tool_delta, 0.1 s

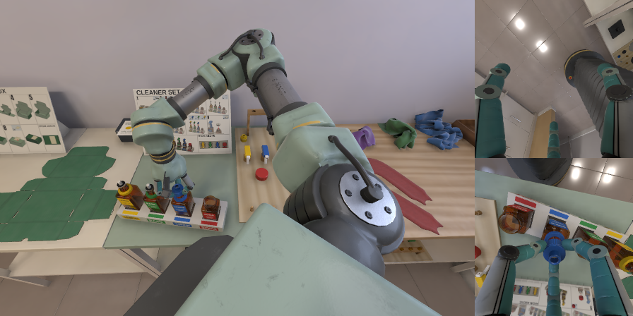R -182 490 320, 0 100 0, -95 0 31, 28, tips 0 -22 146, 21 11 146, -19 11 146. L -484 310 -246, 0 100 0, 14 0 99, 142, tips 0 82 147, 71 -41 147, -71 -41 147. Base. Head -52 47. Camera 658, 0 74 68, 100 0 0

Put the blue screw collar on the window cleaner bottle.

R500500505500500500485t500512495i486492494m515492493 L500500500 B500500500 E501500
